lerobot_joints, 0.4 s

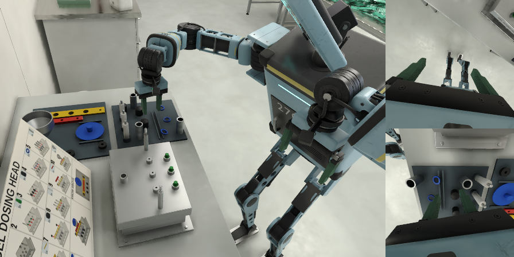R joints 103 71 -72 108 87 -95 -49, 464 -394 935, 1 2 -100, 100 -8 1, 46. L joints 142 45 -81 122 120 -102 82, 361 175 1122, -1 0 -100, 0 -100 0, 110. Torso joints 406. Base. Camera 882 387 1612, -48 -59 -65, -82 57 8
{"right_j1.pos": 103.0, "right_j2.pos": 70.6, "right_j3.pos": -72.4, "right_j4.pos": 108.3, "right_j5.pos": 87.5, "right_j6.pos": -94.7, "right_j7.pos": -48.8, "right_grip.pos": 42, "left_j1.pos": 142.1, "left_j2.pos": 44.8, "left_j3.pos": -81.4, "left_j4.pos": 121.8, "left_j5.pos": 120.4, "left_j6.pos": -102.2, "left_j7.pos": 81.8, "left_grip.pos": 100, "t1.pos": 405.6, "forward.pos": 0.0, "left.pos": 0.0, "turn_left.pos": 0.0}

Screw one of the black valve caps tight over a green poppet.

{"right_j1.pos": 97.0, "right_j2.pos": 73.4, "right_j3.pos": -74.0, "right_j4.pos": 102.1, "right_j5.pos": 84.2, "right_j6.pos": -87.6, "right_j7.pos": -69.1, "right_grip.pos": 42, "left_j1.pos": 142.1, "left_j2.pos": 44.9, "left_j3.pos": -81.4, "left_j4.pos": 121.8, "left_j5.pos": 120.4, "left_j6.pos": -102.2, "left_j7.pos": 81.8, "left_grip.pos": 100, "t1.pos": 405.6, "forward.pos": 0.0, "left.pos": 0.0, "turn_left.pos": 0.0}
